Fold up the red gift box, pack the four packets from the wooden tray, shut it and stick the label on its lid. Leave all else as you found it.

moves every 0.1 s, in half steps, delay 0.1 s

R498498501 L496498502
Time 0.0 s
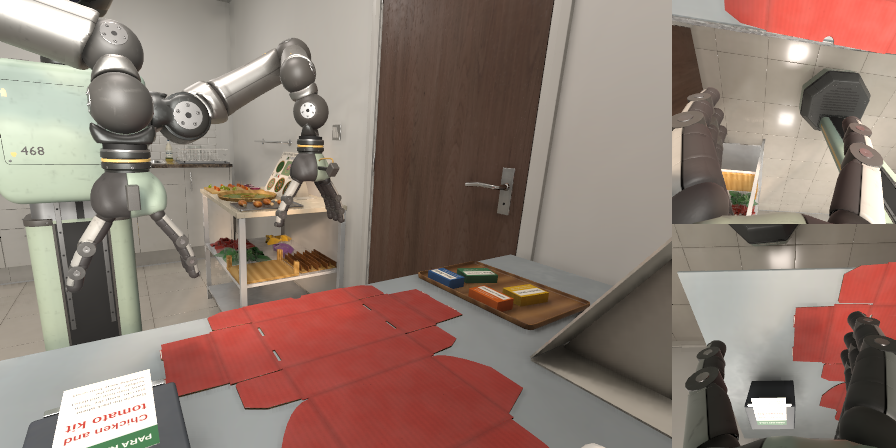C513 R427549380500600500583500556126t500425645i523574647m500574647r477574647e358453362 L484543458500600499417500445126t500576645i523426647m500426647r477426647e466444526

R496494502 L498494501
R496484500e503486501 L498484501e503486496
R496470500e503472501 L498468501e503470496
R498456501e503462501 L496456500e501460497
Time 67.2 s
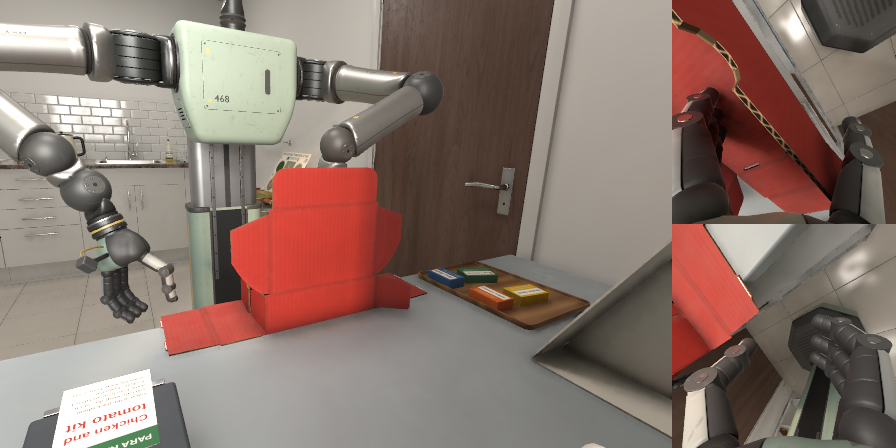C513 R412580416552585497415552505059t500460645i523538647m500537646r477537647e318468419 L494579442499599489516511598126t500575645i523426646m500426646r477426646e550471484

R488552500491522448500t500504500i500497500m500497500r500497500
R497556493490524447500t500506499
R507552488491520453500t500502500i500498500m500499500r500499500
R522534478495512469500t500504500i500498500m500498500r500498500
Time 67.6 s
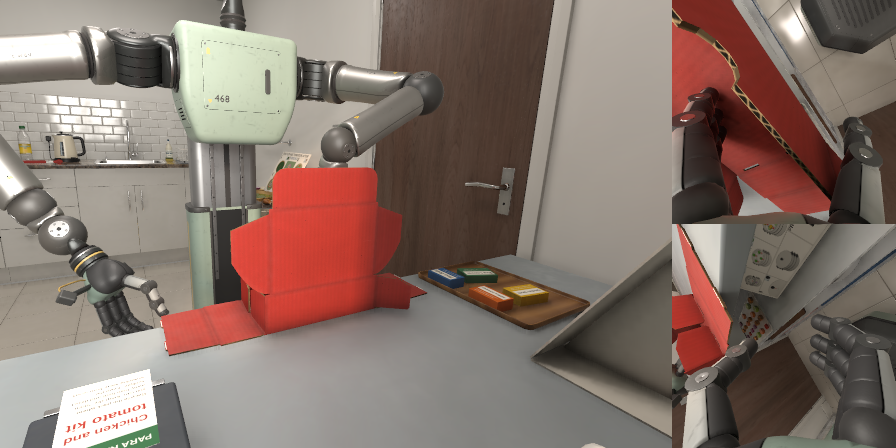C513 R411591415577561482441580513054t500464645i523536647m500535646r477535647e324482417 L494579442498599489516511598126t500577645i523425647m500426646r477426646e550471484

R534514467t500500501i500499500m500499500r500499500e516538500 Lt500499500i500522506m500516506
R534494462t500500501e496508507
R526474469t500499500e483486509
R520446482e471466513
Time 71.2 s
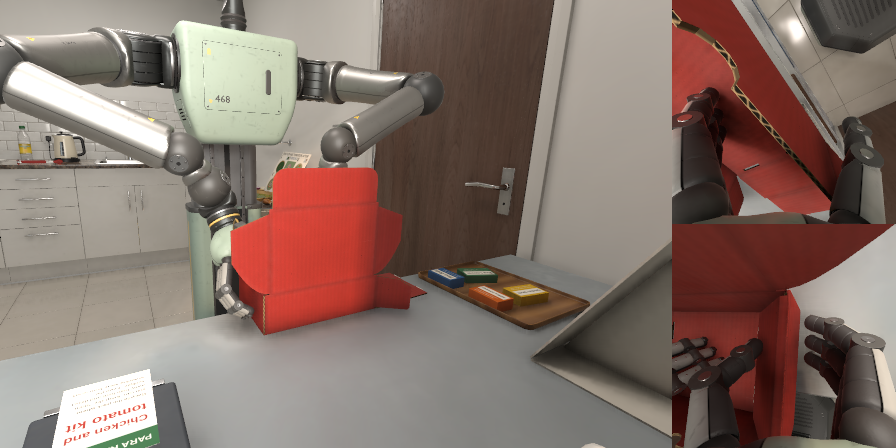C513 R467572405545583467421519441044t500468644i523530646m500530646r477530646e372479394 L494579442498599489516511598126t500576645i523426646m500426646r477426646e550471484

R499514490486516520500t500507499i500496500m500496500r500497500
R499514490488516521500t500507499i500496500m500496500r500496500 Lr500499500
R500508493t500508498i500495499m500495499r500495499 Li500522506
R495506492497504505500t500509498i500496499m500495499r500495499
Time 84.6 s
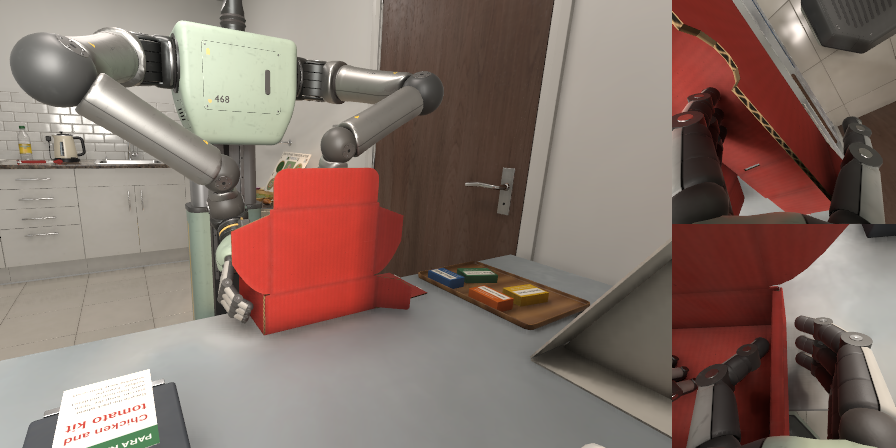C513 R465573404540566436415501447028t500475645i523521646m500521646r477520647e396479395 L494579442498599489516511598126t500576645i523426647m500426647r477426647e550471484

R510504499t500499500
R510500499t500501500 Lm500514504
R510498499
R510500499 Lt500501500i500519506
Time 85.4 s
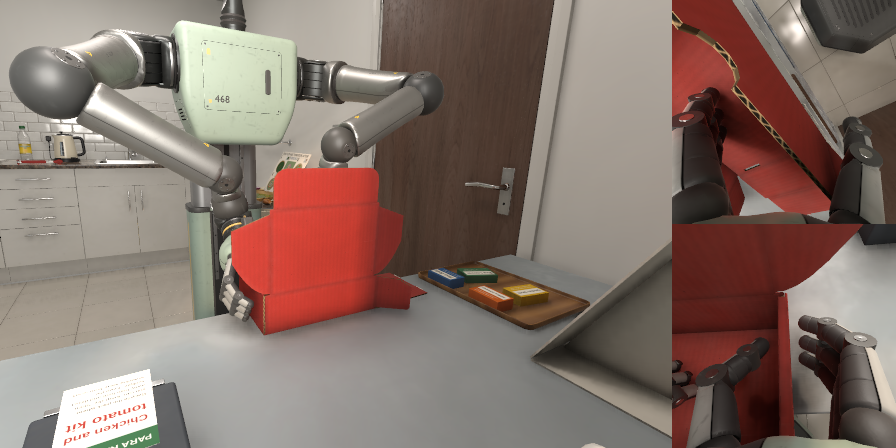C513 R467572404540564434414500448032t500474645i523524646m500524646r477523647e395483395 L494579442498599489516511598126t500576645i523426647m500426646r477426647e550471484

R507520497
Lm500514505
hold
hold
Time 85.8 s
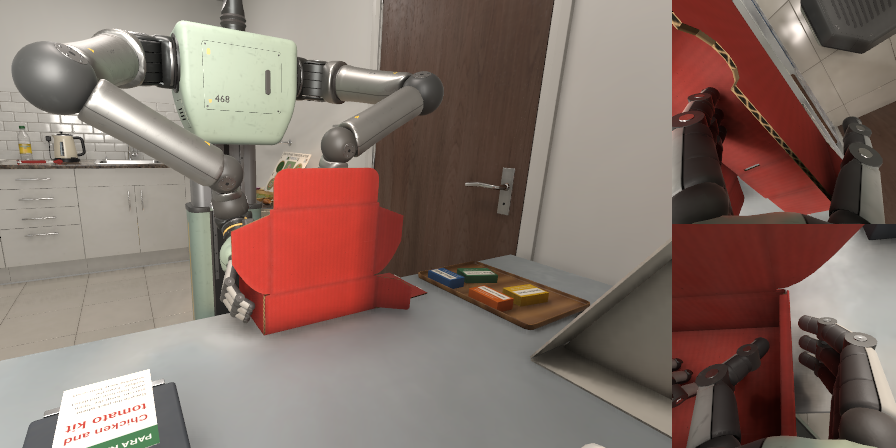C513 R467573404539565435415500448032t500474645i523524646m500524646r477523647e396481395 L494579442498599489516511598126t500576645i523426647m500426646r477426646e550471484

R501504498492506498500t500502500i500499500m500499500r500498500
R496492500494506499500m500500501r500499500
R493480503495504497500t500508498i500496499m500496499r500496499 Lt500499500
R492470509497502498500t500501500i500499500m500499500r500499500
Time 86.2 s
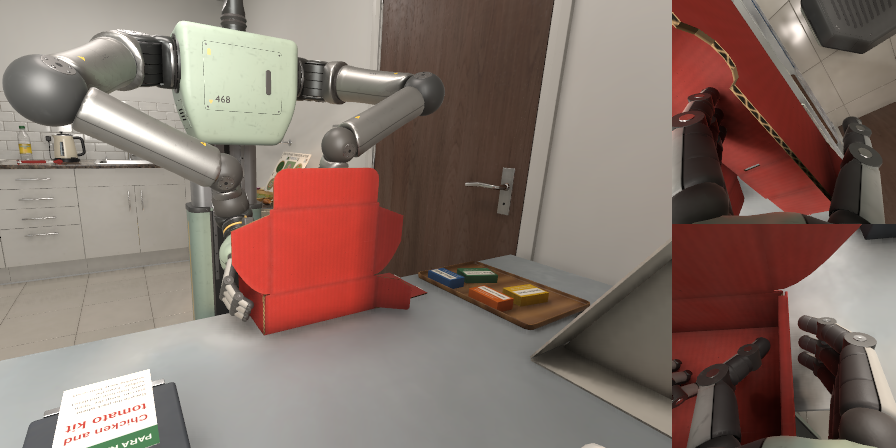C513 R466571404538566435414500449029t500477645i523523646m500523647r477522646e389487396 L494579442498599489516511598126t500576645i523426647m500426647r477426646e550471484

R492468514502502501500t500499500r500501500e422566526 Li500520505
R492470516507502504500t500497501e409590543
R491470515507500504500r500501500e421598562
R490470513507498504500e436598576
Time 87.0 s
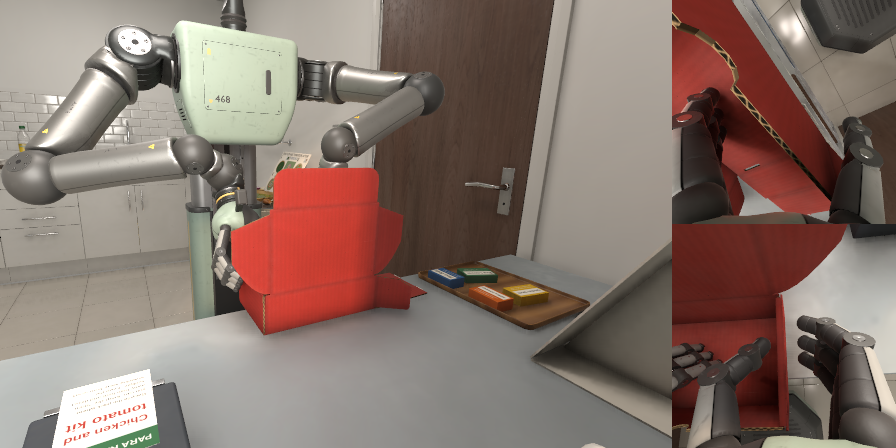C513 R461560409537574443414504449030t500476645i523523646m500523646r477523646e362521421 L494579442498599489516511598126t500576645i523426646m500426647r477426646e550471484

R470484484538482467500e366364455
R467482478542480460500e361380499
R469476477549496461500e401408511 Li500519506
R470476475559514472500e441432505
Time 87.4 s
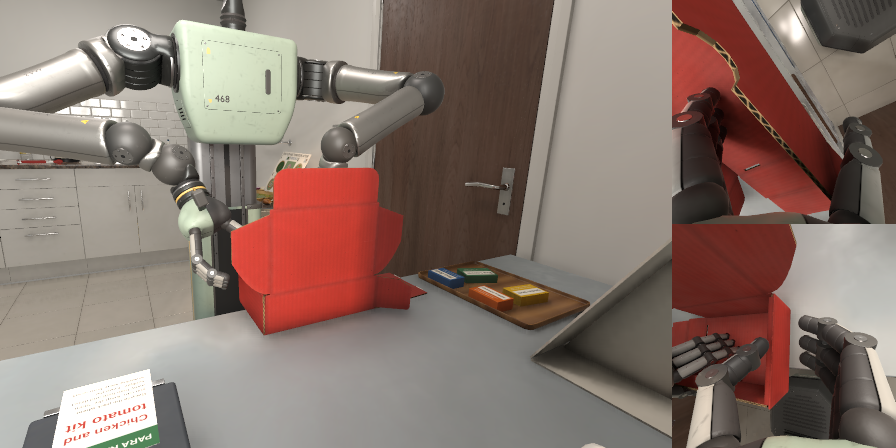C513 R454556405561574473425543449032t500474645i523524646m500524646r477524646e333493415 L494579442498599489516511598126t500576645i523426646m500426647r477426647e550471484

R475476476569530485500 Lt500499500
R475476476576542494500
R474474473577546499500
R474474473577548499500
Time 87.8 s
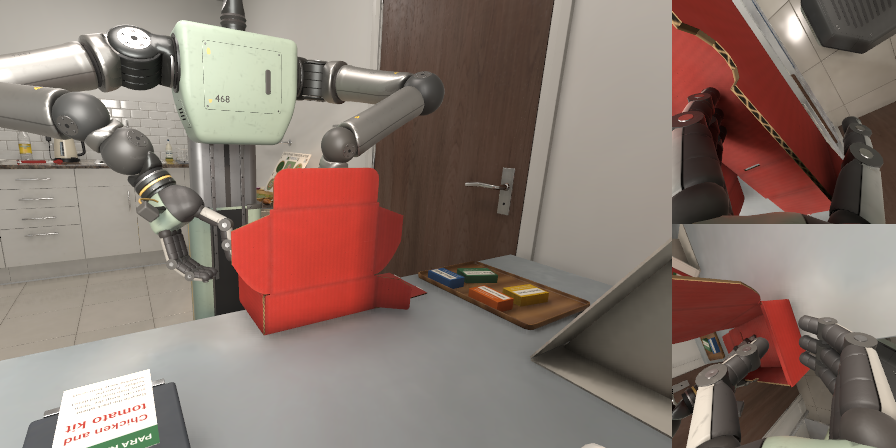C513 R448550400563578497422563501032t500474645i523524646m500524646r477524646e329485414 L494579442498599489516511598126t500575645i523426647m500426647r477426646e550471484

R476474474577548499500
R481476473577546499500
R498476461579544505500
R519478449579542508500
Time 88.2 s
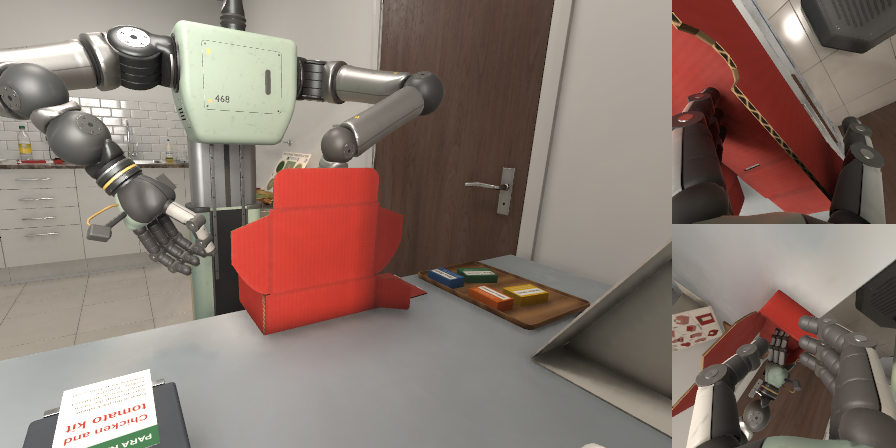C513 R444545394565574519433543560032t500474645i523524646m500524646r477524646e331483412 L494579442498599489516511598126t500575645i523426647m500426647r477426646e550471484

R545478441578540509500 Lm500514504
R561482448572536513500
R570488484548522510500 Lt500501500
R566496526
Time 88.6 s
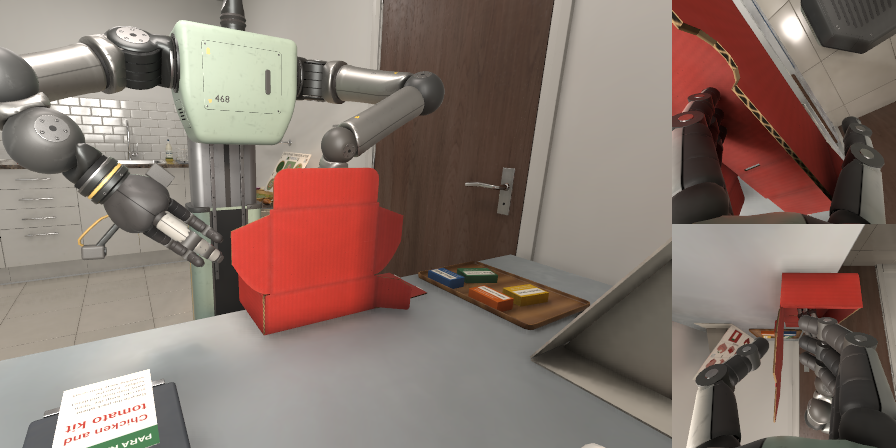C513 R456541385567564538450501587032t500474645i523524646m500524646r477524646e349489403 L494579442498599489516511598126t500575645i523426647m500426646r477426647e550471484

R533500550497502501500
R497500556492504498500
R473502556490504497500
R470504559489504498500 Lt500499500i500518505
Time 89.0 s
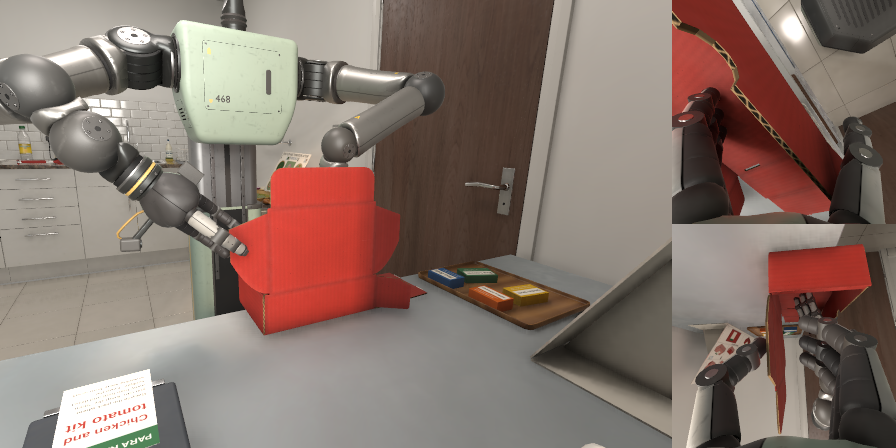C513 R458541395568565535452503588033t500474645i523524646m500524646r477524646e347491406 L494579442498599489516511598126t500576645i523426647m500426646r477426647e550471484

R476506563484506495500 Lm500513504
R488506567478510494500
R507506567472512493500t500504499 Lm500513505
R528506559468512490500t500505499
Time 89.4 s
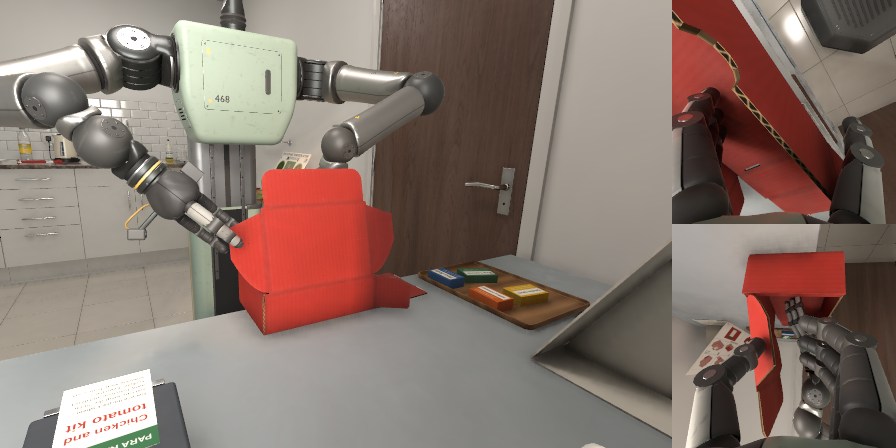C513 R455542409572567519459520589036t500470646i523524646m500524646r477524646e331490415 L494579442498599489516511598126t500575645i523426647m500426646r477426647e550471484

R546506539470512491500
R561504523474512494500t500506499 Lm500513505
R567506505474512496500t500505499
R568508492476512497500t500504499
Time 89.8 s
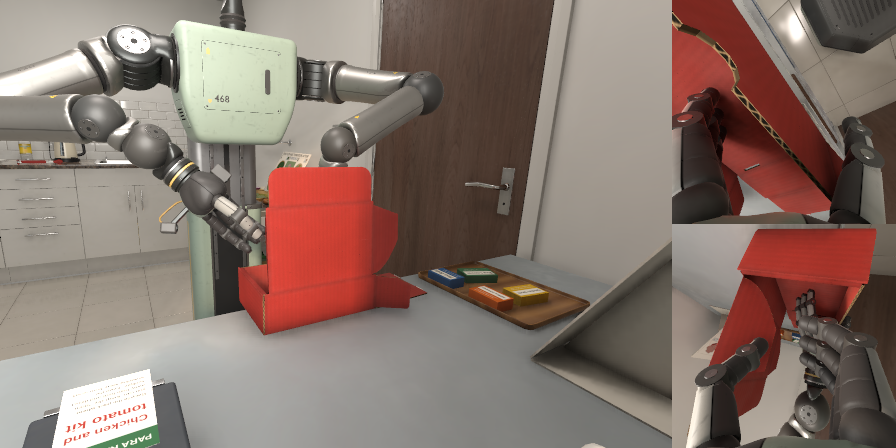C513 R466543414576565498469540586031t500475645i523524646m500524646r477524646e336499416 L494579442498599489516511598126t500575645i523426646m500426647r477426646e550471484

R563506480476510497500e553542492
R557506471478508498500 Li500518506m500513504r500505503
R546504467485506498500t500499500
R533502464t500498501
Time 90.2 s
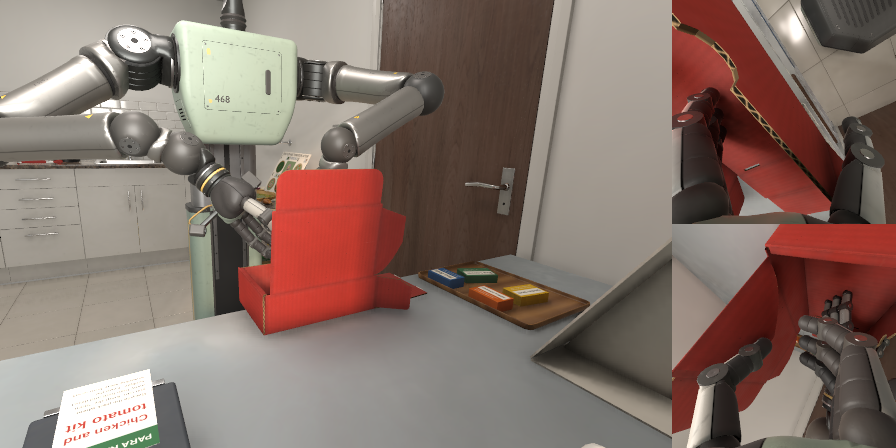C513 R477544410577562484474552582029t500478644i523524646m500524646r477524646e344505415 L494579442498599489516511598126t500575645i523426647m500426647r477425647e550471484

R519500476497502501500t500497501 Lr500506502
R508500491t500496501
Rt500495501
Rt500494501 Lr500506502
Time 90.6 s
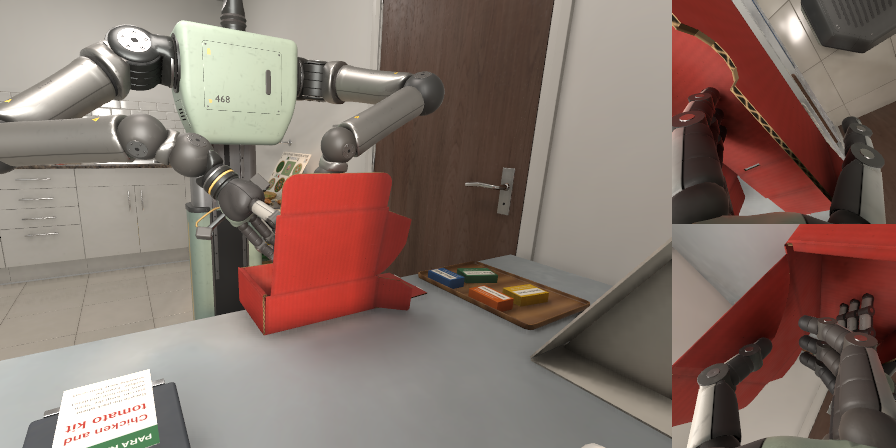C513 R480544406576562482475553581029t500477644i523524646m500524646r477524646e348507414 L494579442498599489516511598126t500575645i523426647m500426647r477426647e550471484

hold
Rt500494502 Li500518505
hold
Rt500495502
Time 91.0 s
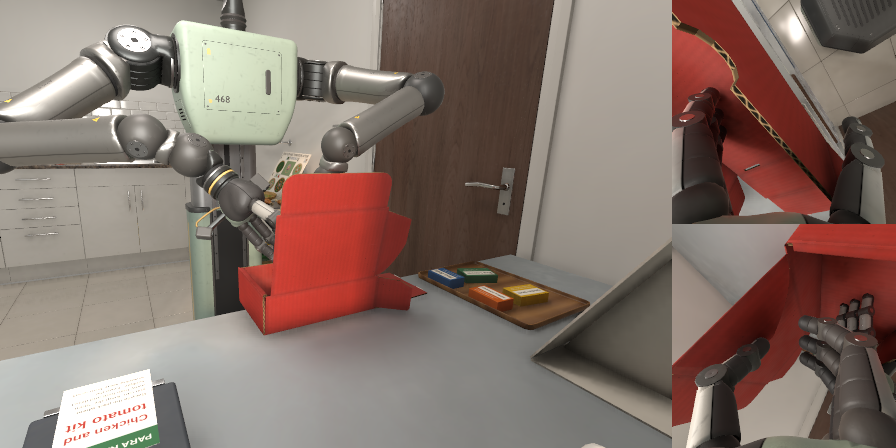C513 R480544406576562482475553581032t500474645i523524646m500524646r477524646e348507414 L494579442498599489516511598126t500575645i523426647m500426647r477426647e550471484

Li500518505
Lt500501500
hold
hold
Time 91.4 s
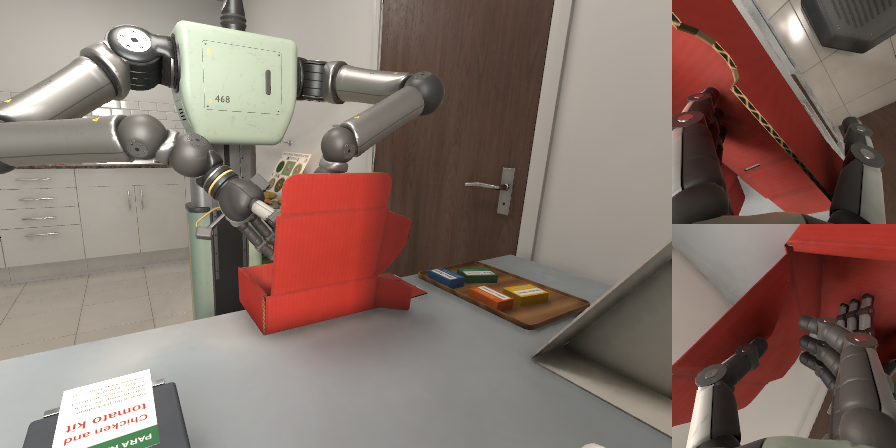C513 R480544406576562482475553581034t500473646i523524646m500524646r477524646e348507414 L494579442498599489516511598126t500576645i523426647m500426647r477426647e550471484

R484498523507498504500t500498500
R468496546514494508500
R456494558521492515500
R453492558527488521500t500500499 Lt500499501r500506502
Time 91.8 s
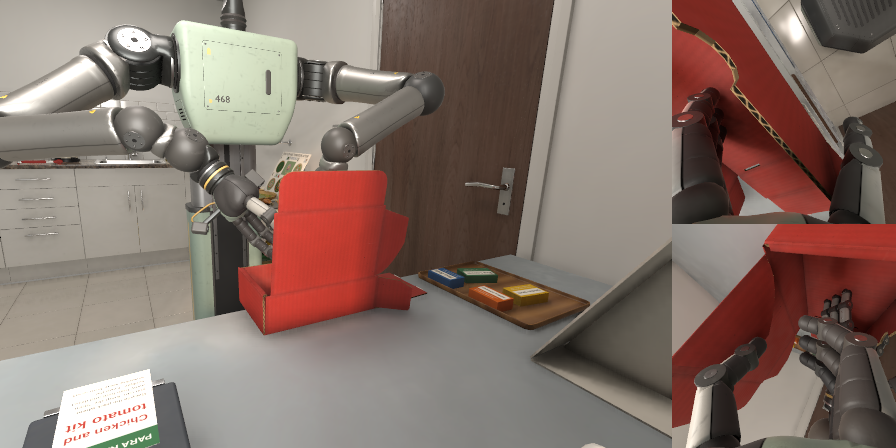C513 R474544414573567491470544584035t500471646i523524646m500524646r477524646e346504413 L494579442498599489516511598126t500576645i523426647m500426647r477426647e550471484

R450490556533486527500
R450490552533488527500t500502499 L501528514
R466494533522492518500t500502500 L498496508
L495458501524506495500t500499500e473468463
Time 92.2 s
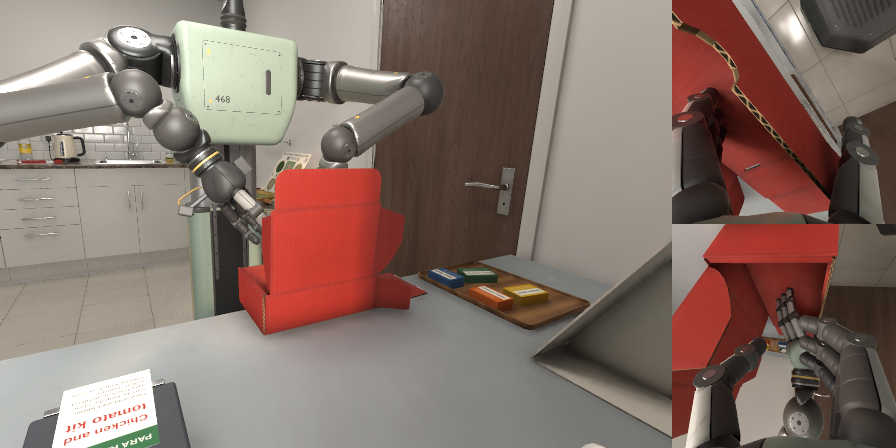C513 R464542424562578511458521588034t500472645i523524646m500524646r477524646e348497408 L494578442498600492517508598126t500576645i523430648m500429648r477428647e549470483

R497498505502498504500 L499426509518514497500t500499500i500514504m500510503e485444475
Rt500501500 L507410523509524496500i500496499m500497498r500498499e505432499
R501500505 L523414532505538496500i500486496m500490496r500495498
R508504502501502503500t500498500i500502500m500502500r500502500 L536426529502550497500t500501499i500485495m500489496
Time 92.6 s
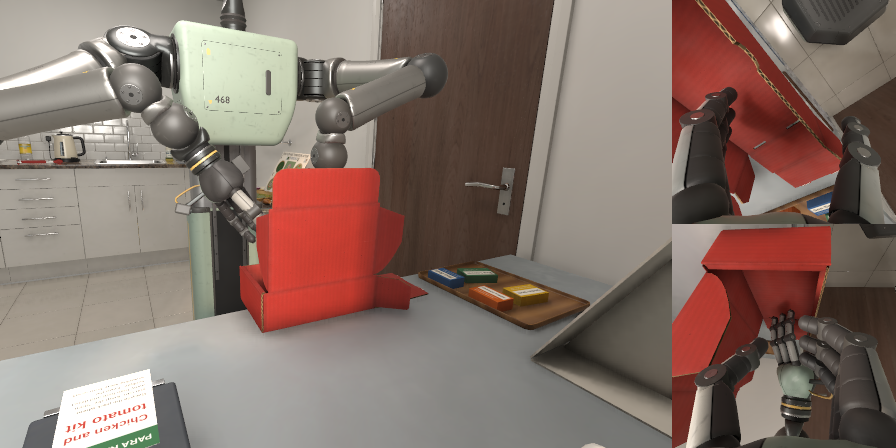C513 R464542424560579512457519588033t500473645i523524646m500524646r477524646e349497407 L495563445500600498530502595121t500575645i523440651m500436650r477430648e550461482

R516512500501512517500t500497500i500504500m500504500r500503500e558496477 L550456521496562495500i500489497m500492498
R525516497500522535500r500503500e612472448 L561480515490574494500
R535520495500528547500m500502500e654444438 L567494517488580493500
R538524495501532552500e673416445 L570498516486584492500
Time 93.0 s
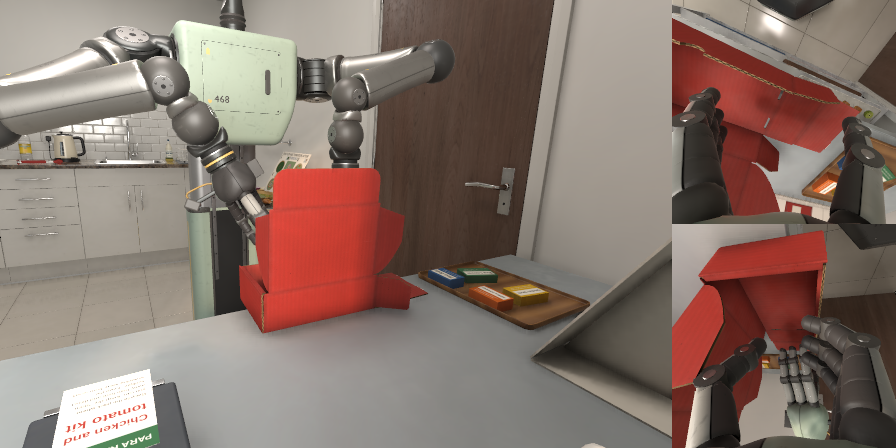C513 R467545424547588507464512593039t500471645i523527646m500527646r477527647e361495402 L506555449502600492572504569126t500575645i523426647m500426647r477426646e556451492

R538526495500532554500e679390462 L567502517485584491500
R535530493499532553500e673388487 L563502515485584491500
R528540491498528543500e641422510 L556504512486582492500
R524558491499522532500e610454522 L550508509491582495500
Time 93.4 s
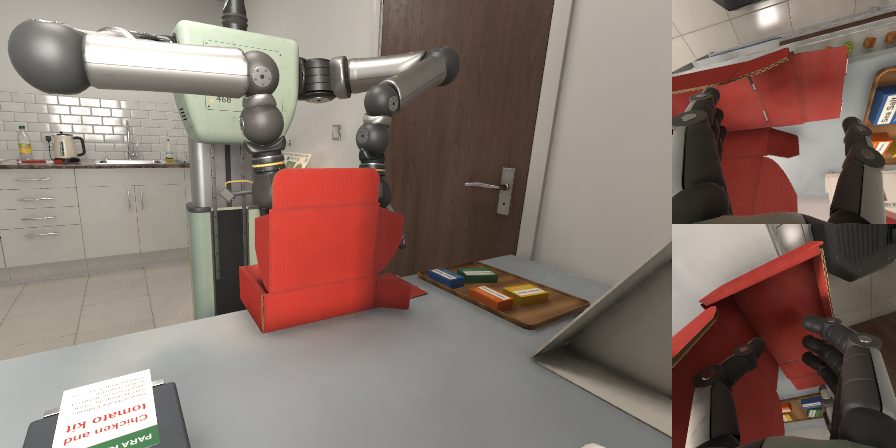C513 R476554421508600500487501599039t500471645i523528646m500528646r477528647e404471395 L523555452499598479600502506126t500576645i523426647m500426647r477426646e567450515

R516578493501512517500e574480521 L541514501504582498500
R510588492e544496517 L531516495516582500500e494502483
R502584492e525516513 L521520492522582499500e488510453
R500568496 L517524491522582499500i500500499
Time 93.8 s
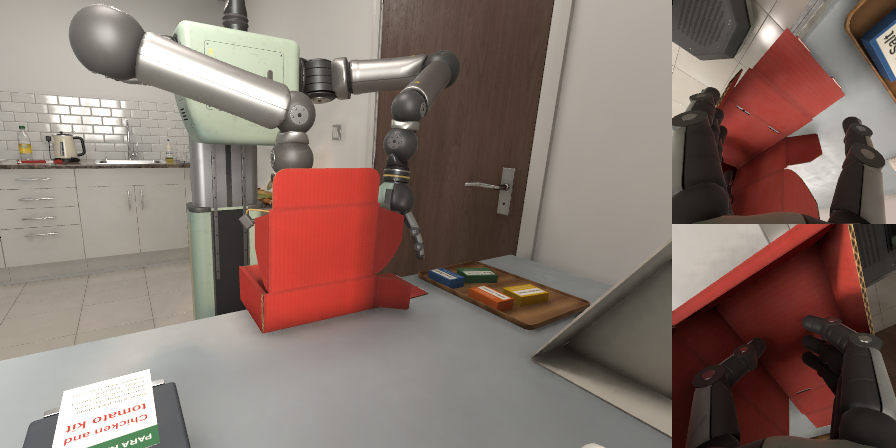C513 R479569420499600500492500600039t500471645i523528646m500528646r477528647e414468398 L530558452491599488589503454126t500576645i523426647m500426647r477426646e567450518

R501550503 L520524491522582499500
R500532504498500499500 L524524487522580499500
R496522502 L536524475517580503500e465510418
R497524501i500500501r500501501 L550524460510580511500e467522431
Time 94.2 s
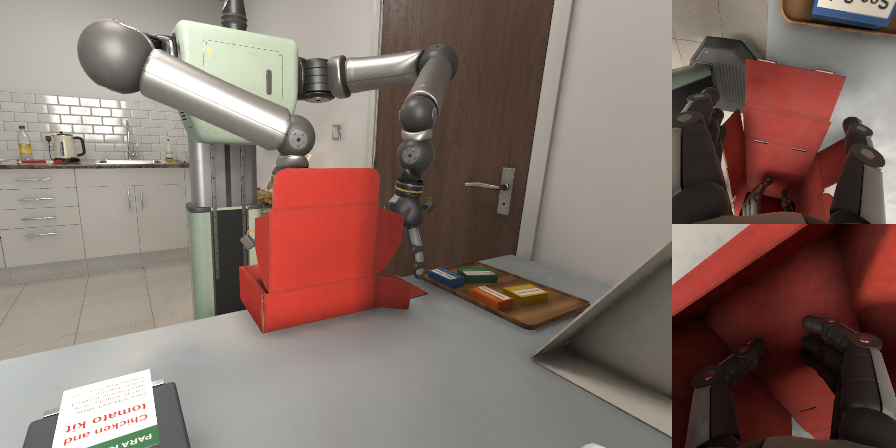C513 R479577420500600500492500600039t500470645i523527646m500527646r477527646e416473399 L536565449491599512540515409126t500576644i523426646m500426647r477426646e560452498

Rm500501501 L562524446504578516500e465532437
L564522443501572517500e458528433
Rt500502500r500500501 L544514461500546512500
Rt500505499i500499500m500499500r500498500
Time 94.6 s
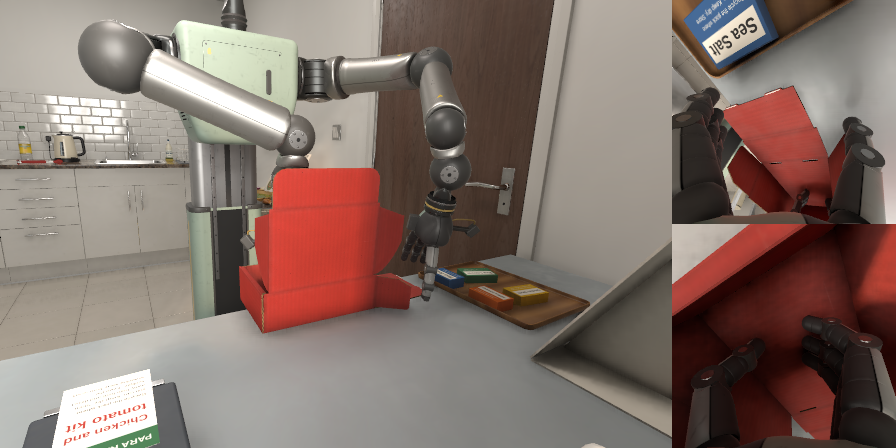C513 R479577420500600500492500600039t500470644i523528646m500527646r477527646e416473400 L547569439488597520492519402126t500576644i523426646m500426647r477426646e554456488

Rt500507499i500497500m500497500r500497500 L500498500498502499500
hold
Rt500509498i500496500m500496500r500496500 L500498496500504500500
L499500478505528503500e472516465
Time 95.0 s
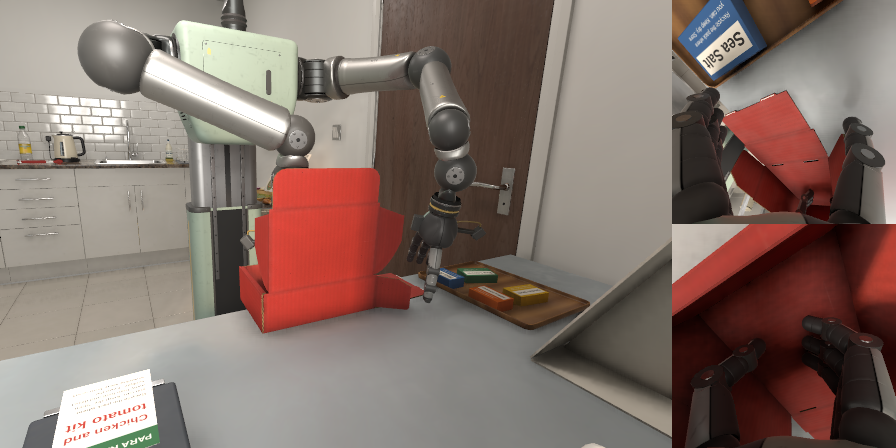C513 R479577420500600500492500600038t500471644i523527646m500527646r477527645e416473399 L548569439488597520489518402126t500576644i523426646m500426647r477426646e553456486

R497522501500500500500t500507499e502512504 L496500463508550507500e446520435
Rt500504500m500498501r500499501 L492500458509560508500
Rt500500501i500499501m500500501r500500501 L494500459508562510500
Rt500498501i500499501m500500501r500500501 L494504483509554508500
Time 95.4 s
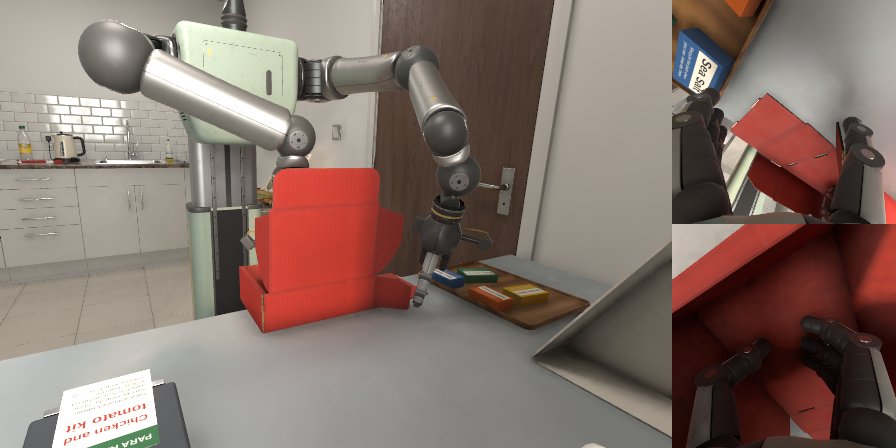C513 R479577420500600501491499600031t500477643i523526645m500526645r477525645e416473399 L547569431492595530449522417126t500576644i523426646m500426647r477426646e538460471

Rt500497501i500500501r500501501 L497502505506540506500
Rm500501501 L495504544503522502500
Rt500496501 L488506574500508500500
Ri500501501r500502501 L469506579489500498500e588484583
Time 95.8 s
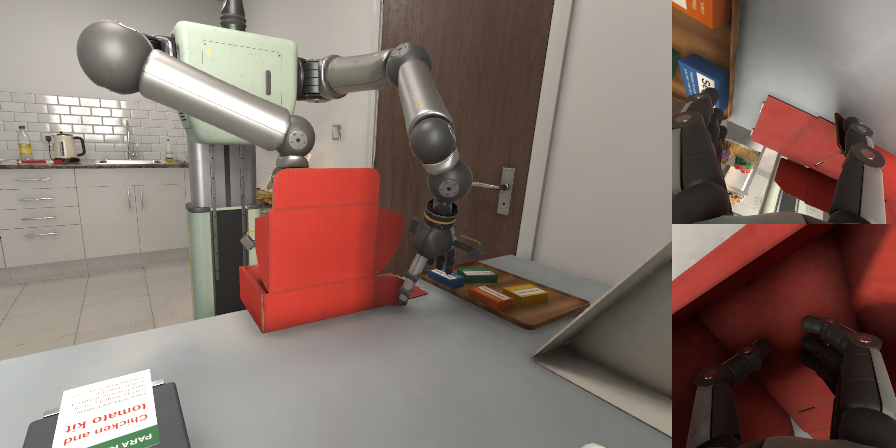C513 R479577420500600501491499600032t500476643i523526645m500526645r477525645e417473399 L546570439497594534433523429126t500576644i523426646m500426647r477426646e542457474

Rt500495502 L447504569477498496500t500499501
L429504549463494492500
L414508530458490492500e556510582
Rm500502501 L409506504466486487500e522532534
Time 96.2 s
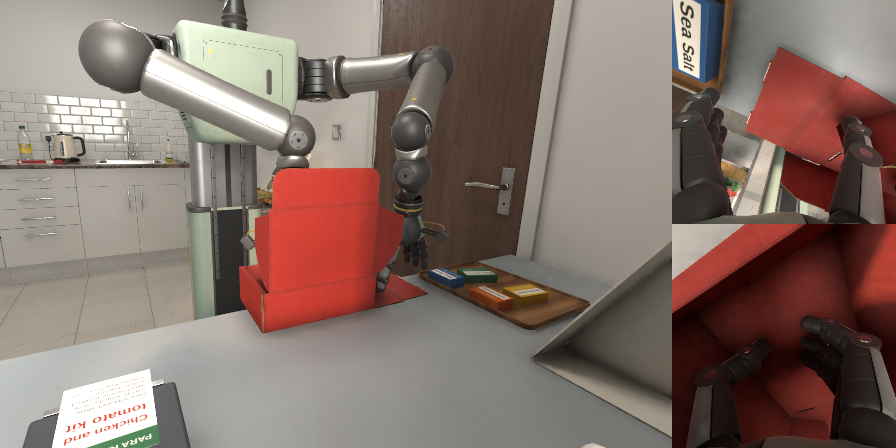C513 R479577420500600501491499600032t500476643i523526645m500526645r477525645e416472399 L534571449501599514437511424126t500575645i523426646m500426647r477426646e555455490

L414506481477482484500e483528474
R497522498 L421508460487472483500e459520436
L434508451494462487500t500501499
L454508449497458493500t500502499
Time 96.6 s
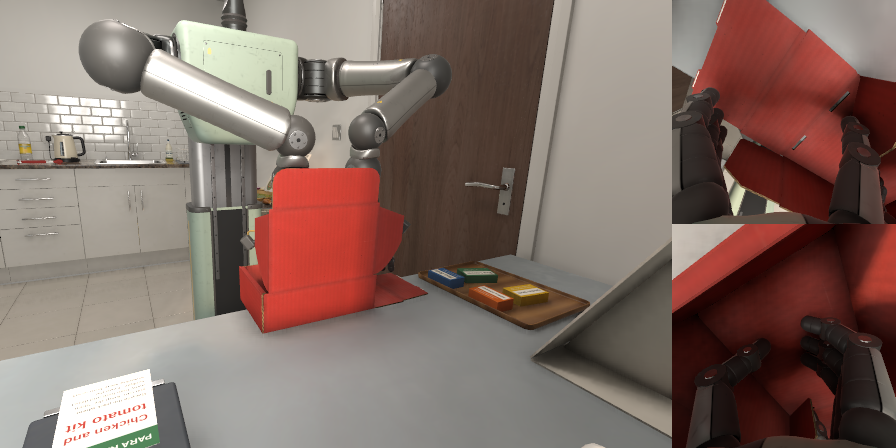C513 R479577420500600501491499600032t500476643i523526645m500526645r477525645e417473400 L515573442512599499456505410126t500574646i523426646m500426647r477426646e551462484

L470504452501464498500
L486500473502478501500
L494500490t500503499
Lt500505498
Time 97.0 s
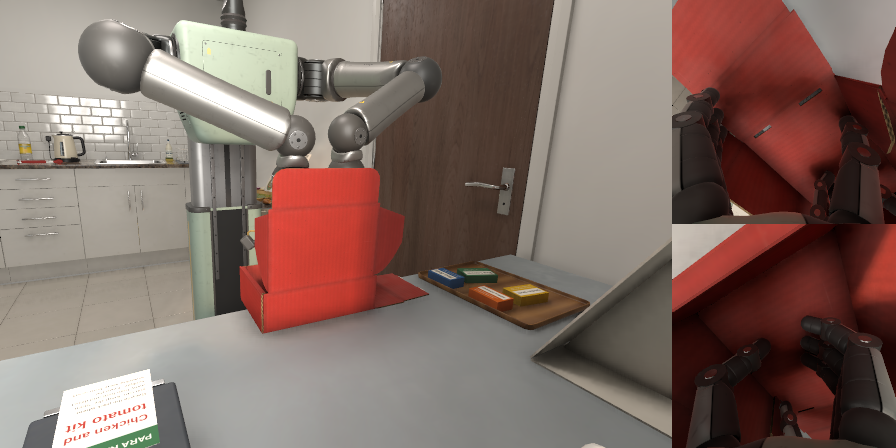C513 R479577420500600501492499600032t500476643i523526645m500526645r477525645e417473400 L511574436512599502473506404126t500572647i523426646m500426647r477426646e546464478

L506500501498504499500t500506497
L521498527500520500500t500507497
L539496551501538503500t500507496
L556494562504544509500t500505498
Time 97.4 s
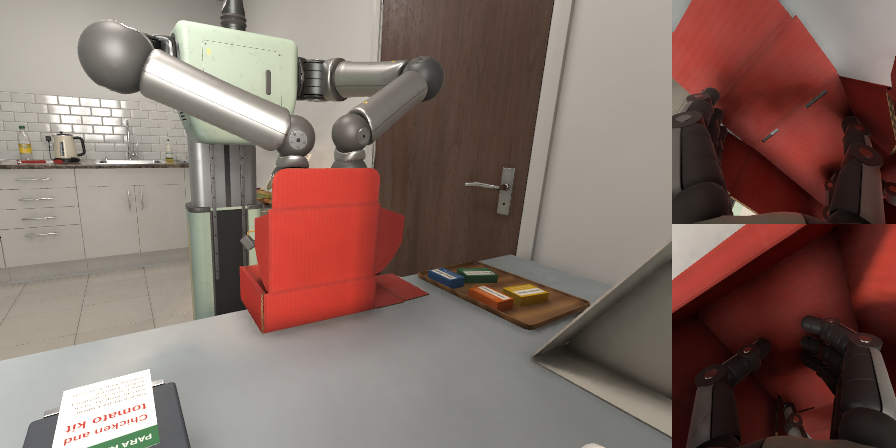C513 R479577420500600501492499600032t500476643i523527645m500526645r477525645e417473400 L515573441512599500459505409126t500577644i523426646m500426647r477426646e551462484

L572490555507540516500t500502499
L588488536515530518500t500499501
L589490518523522516500t500497501
L555494505517512510500t500497501
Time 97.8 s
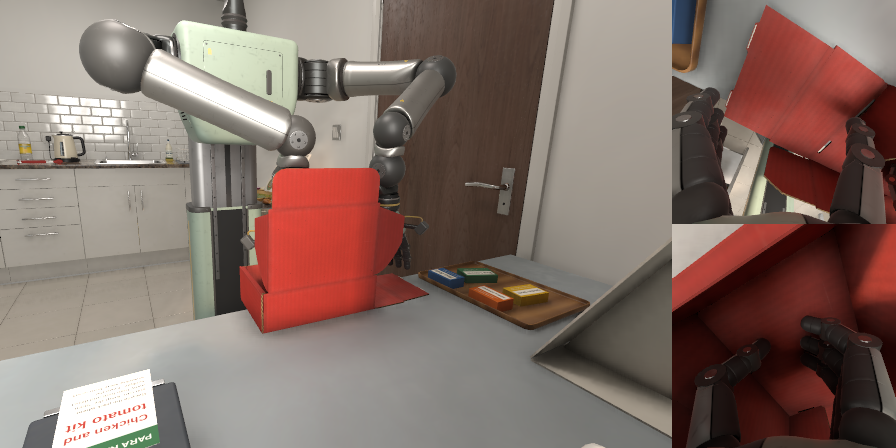C513 R479577420500600500492500600032t500476643i523526645m500525645r477525645e417473399 L530571450503600506439507421126t500579644i523426646m500426647r477426646e559459496

L517496499t500498501
hold
hold
hold
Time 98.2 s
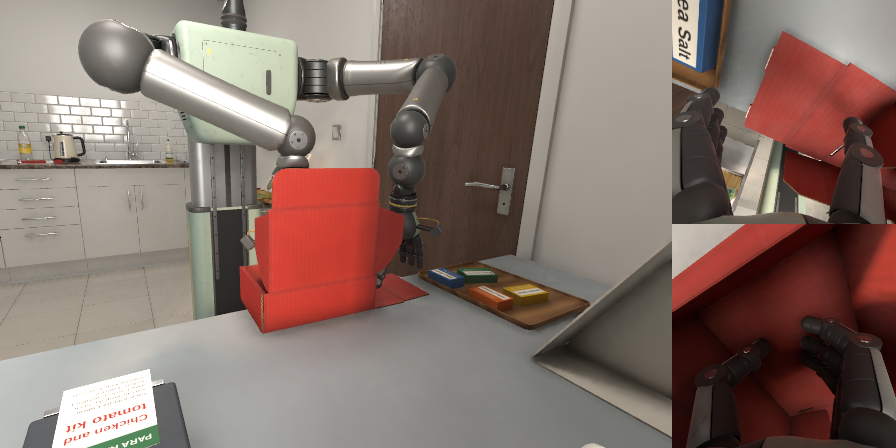C513 R479577420500600501492499600032t500476643i523526645m500526645r477525645e417473400 L535571450500599511436509424126t500576645i523426646m500426647r477426646e560458497

L501496540497490493500
L504490584494480487500e532488568
L506488604492478486500e533484581
L502488602492478486500
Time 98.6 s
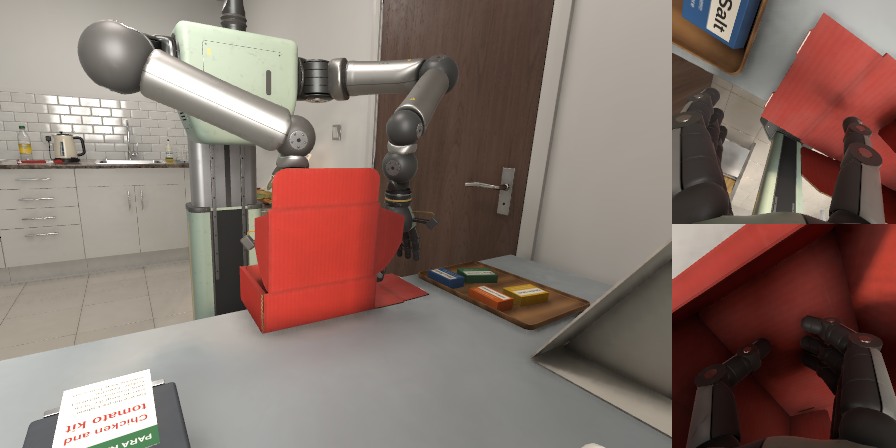C513 R479577420500600501492499600032t500476643i523526645m500526645r477525645e417473400 L536569464506600508446510417126t500576645i523426646m500426647r477426646e565456509

L492494595490486485500
L480502593489496484500
L468508585487506483500e512528547
L456514574485514482500e503544523
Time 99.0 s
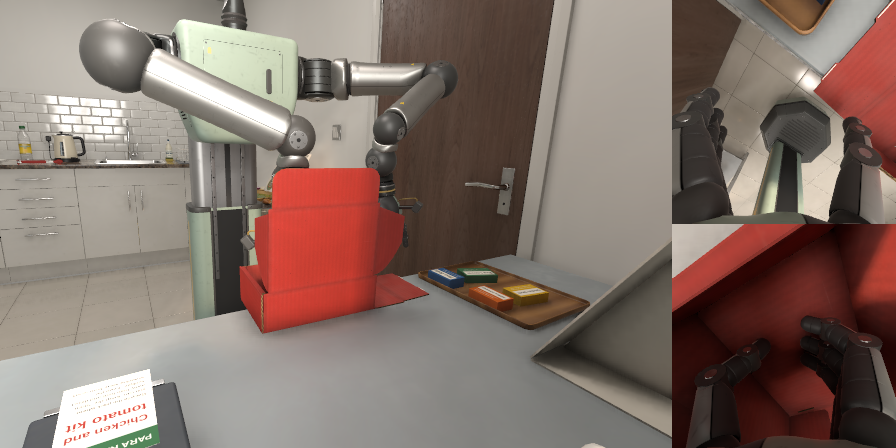C513 R479577420500600500492500600032t500476643i523526645m500526645r477525645e417473400 L533569484517598499451508413126t500576645i523426646m500426647r477426646e569458523

L445518530489524487500e490542466
L442518480493528491500e480534420
L474514442498518496500
L509508426
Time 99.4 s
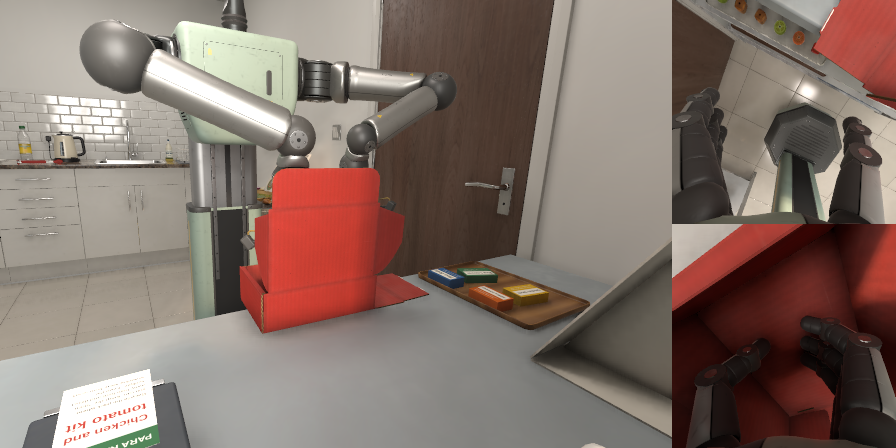C513 R479577420500600501492499600032t500476643i523526645m500526645r477525645e417473400 L523573483523597490438507422126t500576645i523426646m500426647r477426646e566465513

L529502420504500505500
L528498421507502511500
L510494417511502521500
L488492418517502526500
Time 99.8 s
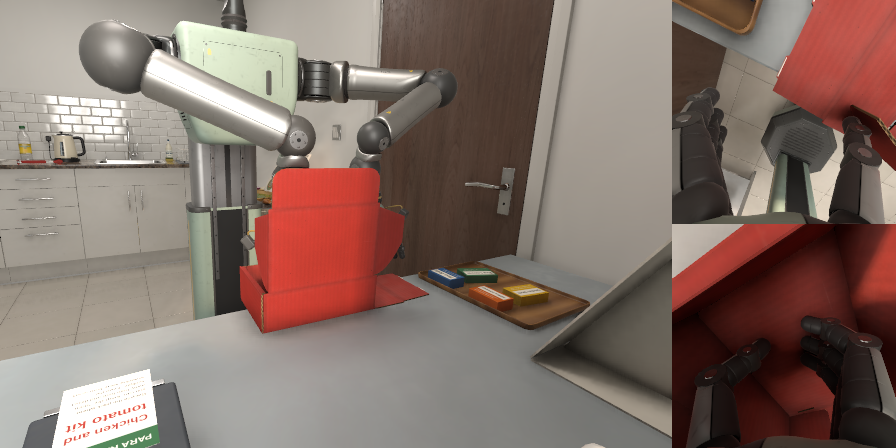C513 R479577420500600500492500600032t500476643i523526645m500526645r477525645e417473399 L528573466515599495436506423126t500575645i523426646m500426647r477426646e565463509

L463494425520504528500e473490435
L444500438523506528500e464500423
L429504462523512523500e461508425
L427508486523514521500e459510431
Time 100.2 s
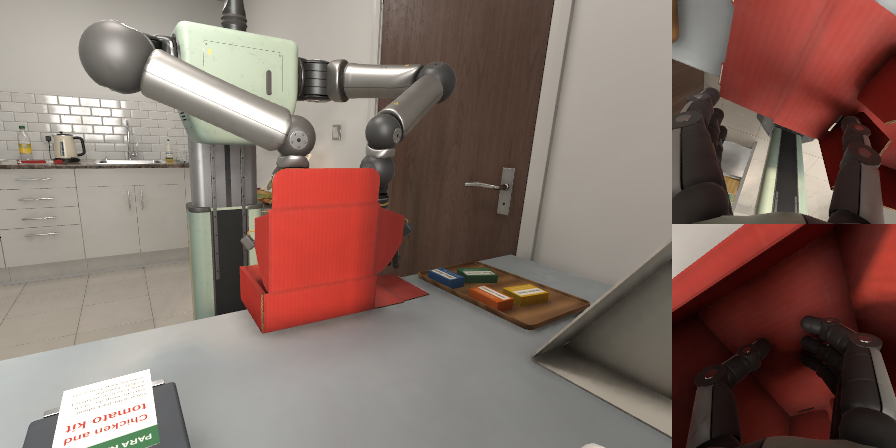C513 R479577420500600501492499600032t500476643i523526645m500526645r477525645e417473399 L516573454496599512431506428126t500575645i523426646m500426647r477426646e558463494

L439506508513510513500t500501499
L454502522504504505500
L474502520
hold
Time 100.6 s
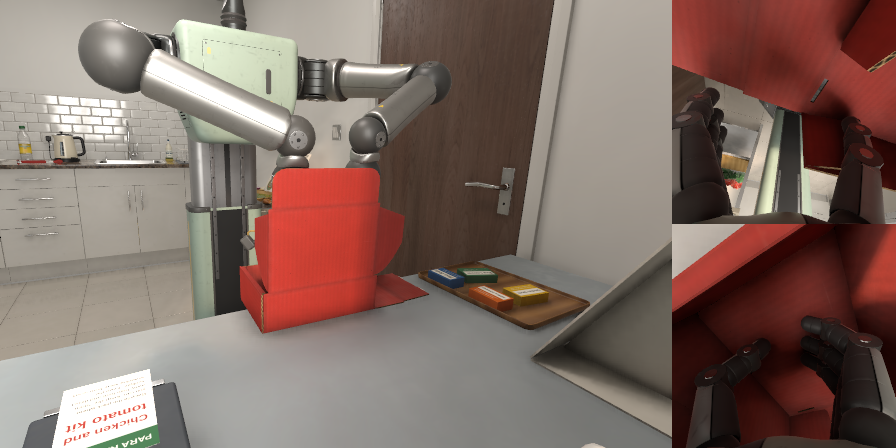C513 R479577420500600501492499600032t500476643i523526645m500526645r477525645e417472400 L506573456491598518428506431126t500575645i523426646m500426647r477426646e555464489

L496500502t500502499
L504498500500500500500t500498500i500503500m500502500r500502500
L543496491492496493500t500495500i500506500m500505500r500506500
L587494487483490485500t500491500i500509500m500508500r500509500
